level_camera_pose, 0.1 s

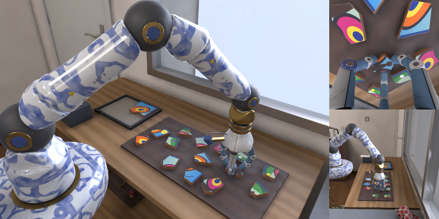R 211 549 564, 1 100 0, 44 -1 90, 39, tips 0 -27 146, 23 13 146, -24 14 146. Base. Camera 576, -1 51 86, 100 2 0
R553637391501600500544499590039t500500500i500500500m500500500 B500500500

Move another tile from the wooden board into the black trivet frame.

R553637391501600500544499590024t500503500i496497499m505497499
